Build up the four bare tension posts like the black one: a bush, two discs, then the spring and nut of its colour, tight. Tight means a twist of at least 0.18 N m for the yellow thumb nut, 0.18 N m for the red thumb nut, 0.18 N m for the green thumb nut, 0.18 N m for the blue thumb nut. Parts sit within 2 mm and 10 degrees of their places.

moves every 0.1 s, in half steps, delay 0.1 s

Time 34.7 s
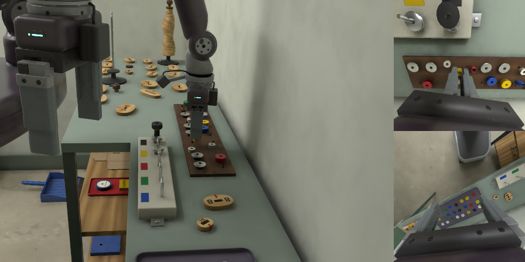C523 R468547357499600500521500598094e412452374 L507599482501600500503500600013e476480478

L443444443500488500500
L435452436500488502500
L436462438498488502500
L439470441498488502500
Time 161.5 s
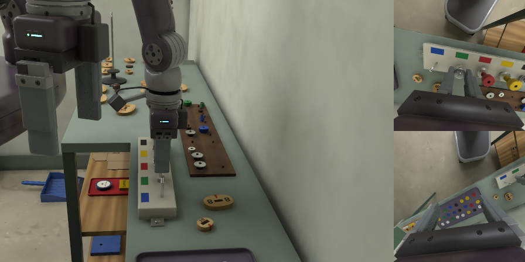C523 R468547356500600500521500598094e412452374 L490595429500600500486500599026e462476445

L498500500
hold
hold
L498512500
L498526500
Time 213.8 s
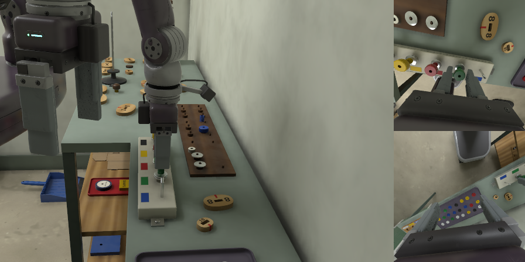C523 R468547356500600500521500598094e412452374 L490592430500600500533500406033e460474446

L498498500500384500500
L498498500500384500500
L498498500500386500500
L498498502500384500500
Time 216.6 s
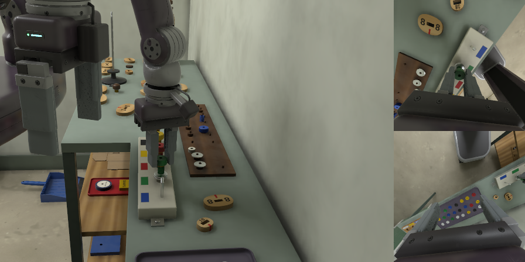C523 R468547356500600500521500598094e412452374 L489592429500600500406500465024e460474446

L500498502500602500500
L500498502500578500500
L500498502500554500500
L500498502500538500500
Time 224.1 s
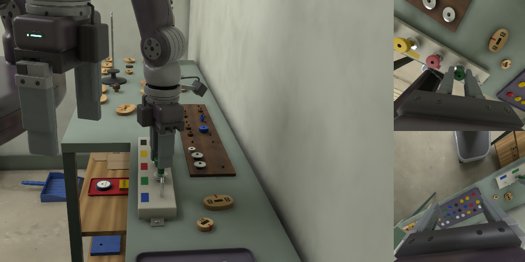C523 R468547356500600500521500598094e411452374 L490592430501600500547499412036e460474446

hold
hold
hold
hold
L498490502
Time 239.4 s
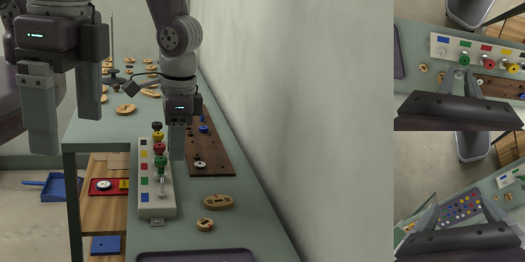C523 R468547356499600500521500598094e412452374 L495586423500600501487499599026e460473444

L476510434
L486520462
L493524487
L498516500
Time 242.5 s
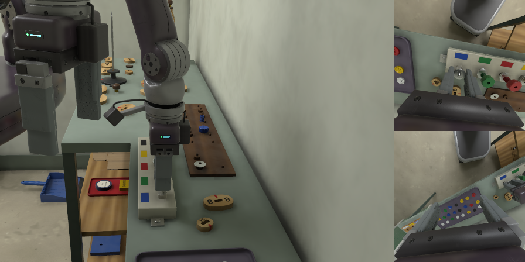C523 R468547356500600500521500598094e412452374 L491595414500600500487500599026e461479437

L500496500
hold
hold
L498500502
L498504502
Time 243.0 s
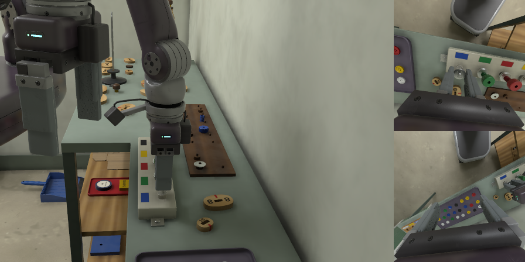C523 R468547356500600500521500598094e411452374 L492595414500600500487500599026e461479437

hold
L498500500
hold
hold
L498512502
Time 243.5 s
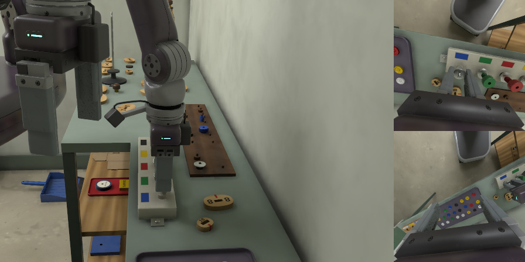C523 R468547356500600500521500598094e411452374 L492596414500600500487500599026e462480436

L498526502
L498526500
L498516500500500500510
hold
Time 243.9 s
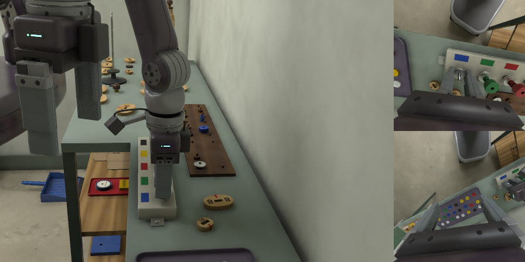C523 R468547356500600500521500598094e412452374 L492600414500600501487499599026e464483435

hold
hold
hold
hold
L500476500
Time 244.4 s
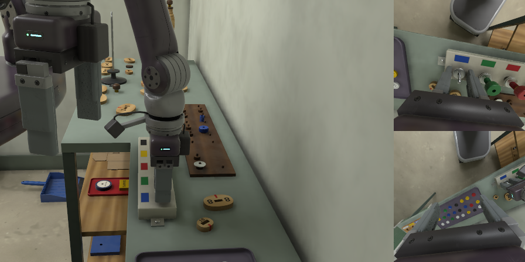C523 R468547356500600500521500598094e412452374 L492601414500600501487499599036e464483435

L501450504
L506426519
L515420540500500500503
L531446567
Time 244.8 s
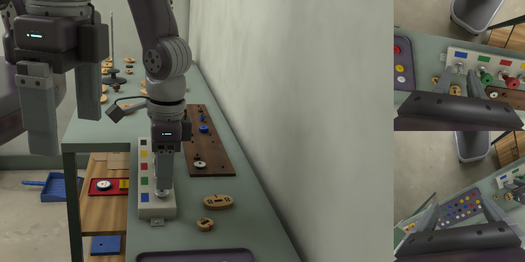C523 R468547356500600500521500598094e411452374 L492592415500600500487500599036e461477438

L541482589
L546514601
L546532601
L542542593
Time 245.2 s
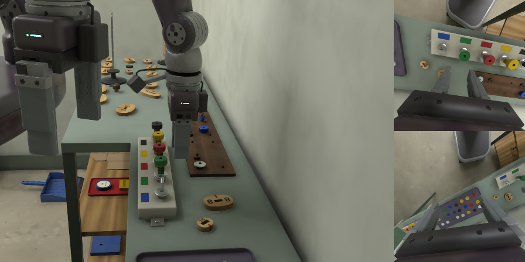C523 R468547356500600500521500598094e412452374 L501587434500600500487500599039e465474452

L537546588
L529544571
L521540553
L513532532
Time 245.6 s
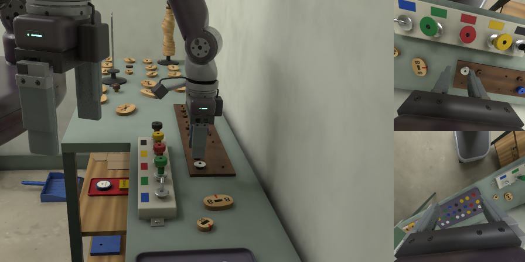C523 R468547356500600500521500598094e411452374 L509596451499600500487500599039e473481459

L505524515
L499514504
hold
hold
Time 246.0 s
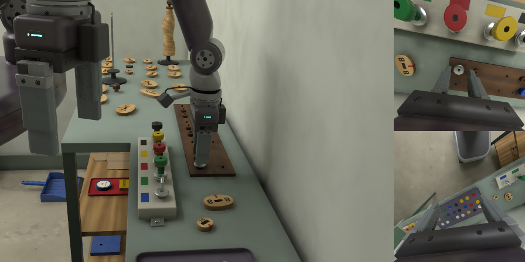C523 R468547356500600500521500598094e411452374 L510601453500600500487499599039e475483460

hold
hold
L500510500
L498520500
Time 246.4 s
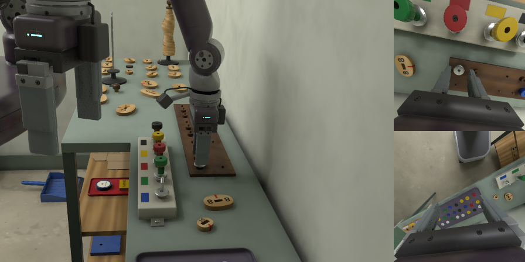C523 R468547356500600500521500598094e411452374 L510601453500600501487499599039e475484459

L498520500
L498512500
L498506500
hold
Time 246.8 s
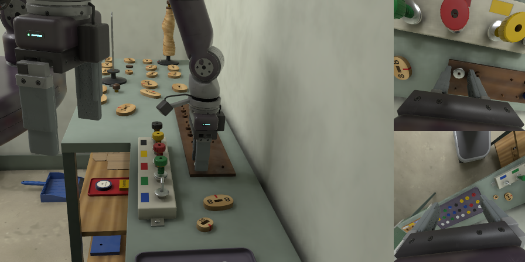C523 R468547356500600500521500598094e411452374 L510605453500600501487499599039e477486459

hold
L500498500498500500484
hold
L498498500
hold
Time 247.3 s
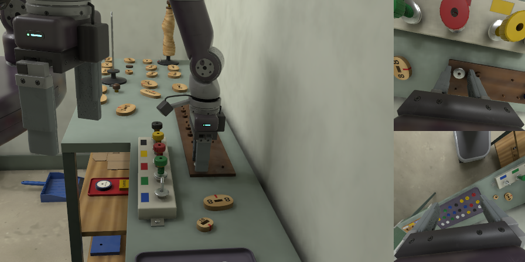C523 R468547356500600500521500598094e411452374 L510605453499600500487500599039e477487459

hold
hold
hold
hold
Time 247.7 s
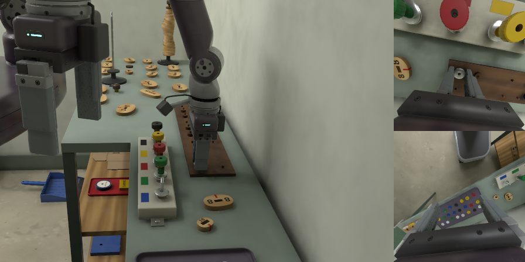C523 R468547356500600500521500598094e411452374 L510605453499600500487500599026e477487459

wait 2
L498480500
L497460495
L484446471
L469442441
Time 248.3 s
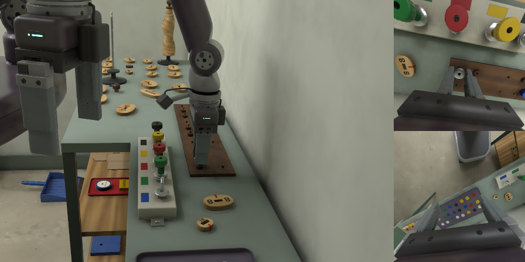C523 R468547357499600500521500598094e411452374 L509598451500600500487500599026e473481459

L461448420500500500500
L457456413
L455464411
L455470411
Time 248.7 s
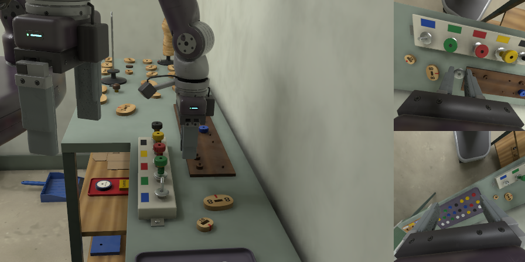C523 R468547356499600500521500598094e412452374 L501589434500600500487500599026e464474450

L455476413
L459486421
L468500435
L476514454500500500500
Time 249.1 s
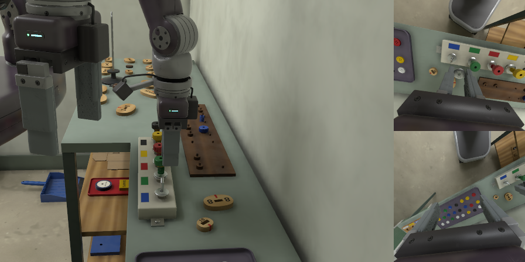C523 R468547356500600500521500598094e412452374 L493586417500600500487500599026e459473441

L486522474
L494520491
hold
L498502502
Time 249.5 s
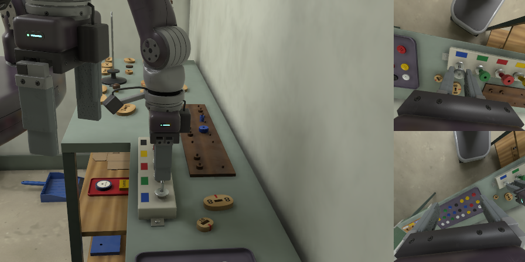C523 R468547356500600500521500598094e412452374 L491590414500600500487500599026e459476438

hold
hold
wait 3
L498504502
L498508502
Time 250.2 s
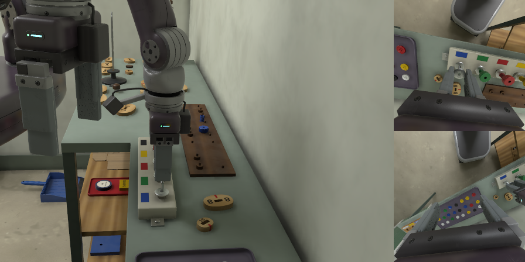C523 R468547356500600500521500598094e412452374 L491590414500600500487500599026e459476438

L500514502
L500518502
L498516502
L498512500
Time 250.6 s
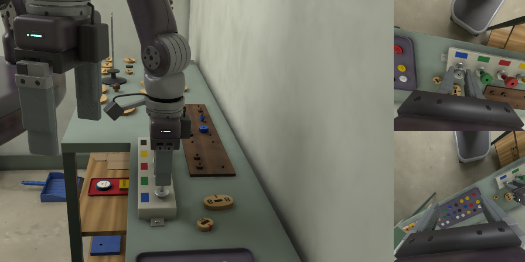C523 R468547356500600500521500598094e412452374 L492594414500600500487499599026e461479437

hold
hold
hold
L498510502
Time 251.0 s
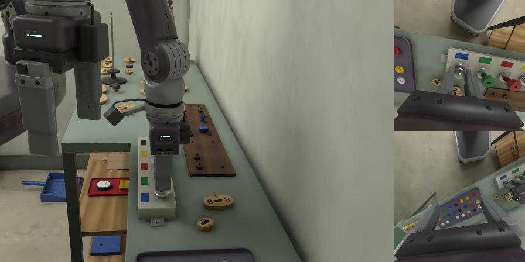C523 R468547356500600500521500598094e411452374 L491595414500600500487500599026e461479437

L498520502
L498520502
L498512500498500500510
hold
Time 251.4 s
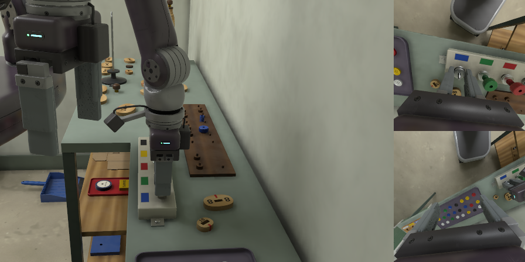C523 R468547356500600500521500598094e412452374 L491599414500600500487500599029e463482436

hold
hold
hold
hold
L498476502
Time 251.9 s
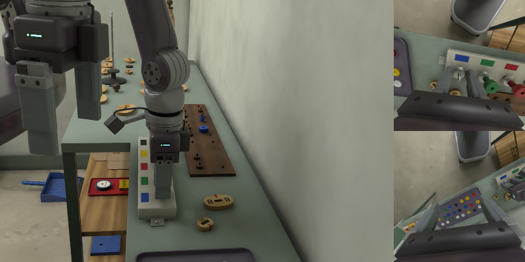C523 R468547356500600500521500598094e412452374 L491599414500600500487500599036e463482436

L499452504
L502432520500510500500
L507428543500520500489
L511446573500526500500
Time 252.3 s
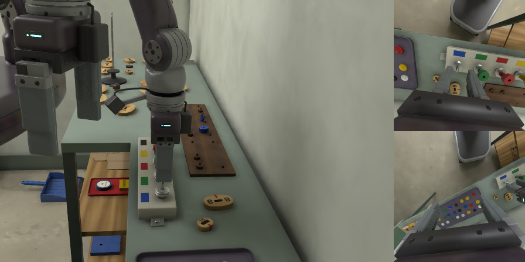C523 R468547356500600500521500598094e411452374 L492587418500600499493501600035e458473442

L516474597502526500500
L519494608502526500500
L520500612502528500500
L519504610500528502500
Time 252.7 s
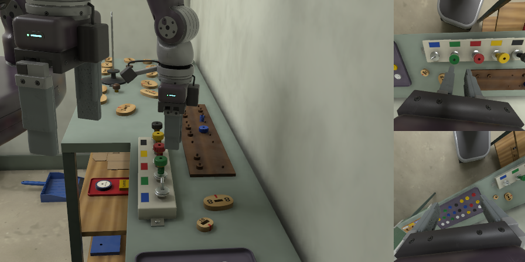C523 R468547356500600500521500598094e412452374 L496584439500600499513501599025e459469454

L519506610502526500500
L517510611502526500500
L518512613502526500500
L520514612502526500500
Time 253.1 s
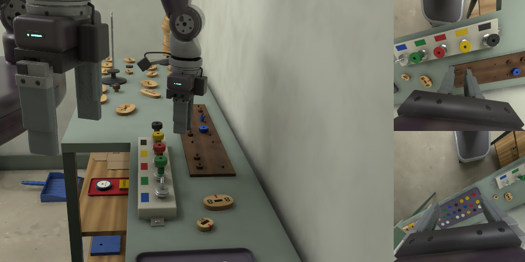C523 R468547356500600500521500598094e412452374 L500586462500600499531501595025e463470466

L519514610502526500500
L519516608502526500500
L519516610502526500500
L519518610502526498500
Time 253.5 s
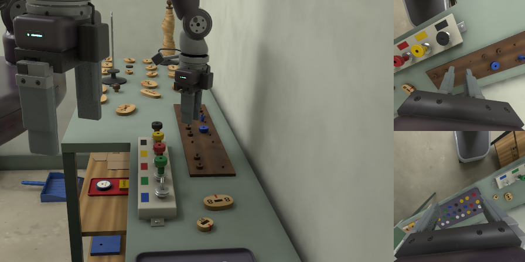C523 R468547356500600500521500598094e412452374 L504589481499600499546501589025e466472476

L519518610502528498500
L519520608502528500500
L519522608502526500500
L520522602504526499500
